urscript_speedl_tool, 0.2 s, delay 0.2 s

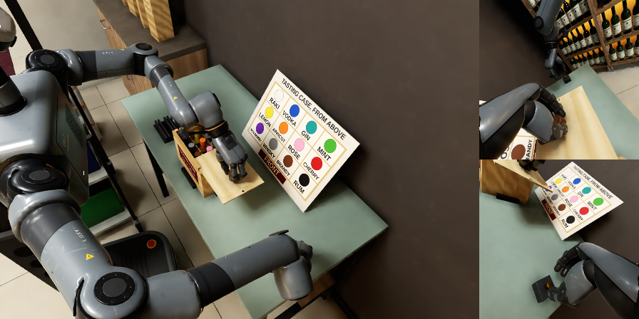R 134 840 319, 1 100 0, 40 -1 92, 32, tips 17 23 124, 26 71 124, 6 71 125, -13 40 66. L -32 747 563, 2 100 -2, -70 2 72, 12, tips 17 -32 123, 25 -58 124, 6 -62 124, -14 -43 56. Base. Camera 911, 0 77 64, 100 1 0

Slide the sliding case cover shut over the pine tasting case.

speedl(in_tool([0.000, 0.000, 0.000, 0.00, 0.00, 0.00]), a=5) # right
rq_move(171) # right
set_thumb([0.000, 0.000, 0.000]) # right
set_index([0.000, 0.000, 0.000]) # right
set_middle([0.000, 0.000, 0.000]) # right
set_ring([0.000, 0.000, 0.000]) # right
speedl(in_tool([-0.031, 0.132, -0.002, 0.00, 0.00, 0.00]), a=5) # left
rq_move(255) # left
set_thumb([0.000, 0.000, 0.000]) # left
set_index([0.000, 0.000, 0.000]) # left
set_middle([0.000, 0.000, 0.000]) # left
set_ring([0.000, 0.000, 0.000]) # left
set_base([0.000, 0.000, 0.00])
